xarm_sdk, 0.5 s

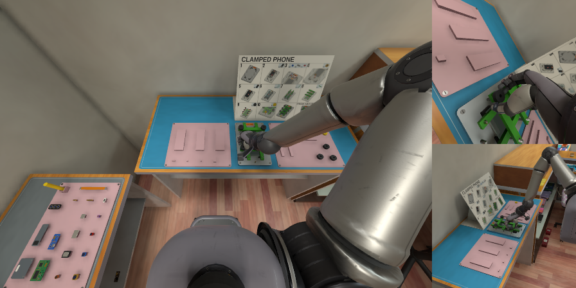R 431 -119 58, -1 0 -100, 96 29 0, 30, tips 11 17 105, 20 59 105, 5 60 105, -9 34 51. Base. Head 0 59. Camera 118 -2 602, 52 0 -86, 0 -100 0
arm.set_servo_cartesian([431.4, -119.2, 58.2, -179.8, -0.3, 106.7])
arm.set_gripper_position(317)
arm.move_thumb(10.5, 16.8, 104.9)
arm.move_index(20.2, 59.4, 105.3)
arm.move_middle(5.1, 59.6, 104.9)
arm.move_ring(-8.7, 34.4, 51.5)
base.move(0.0, 0.0, 0.0)
head.move(0.1, 59.0)

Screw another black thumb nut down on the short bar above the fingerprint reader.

arm.set_servo_cartesian([430.8, -120.9, 57.2, -180.1, 0.1, 174.1])
arm.move_thumb(12.3, 17.6, 104.9)
arm.move_index(20.2, 59.9, 105.3)
arm.move_middle(5.1, 59.9, 104.9)
arm.move_ring(-8.7, 33.4, 54.5)
